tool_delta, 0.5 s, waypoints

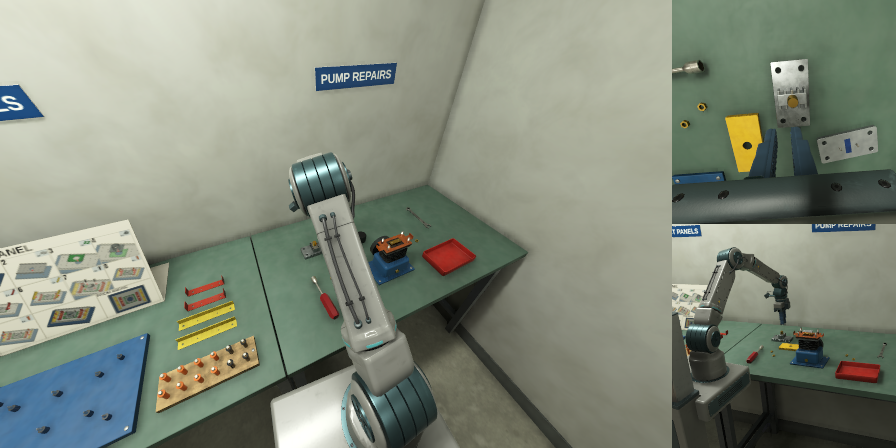R -65 606 654, 1 100 0, -42 0 91, 15. Base. Head -20 41. Camera 727, 0 66 76, 100 0 0

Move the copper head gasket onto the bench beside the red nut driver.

R389426424500501550500 B500500500
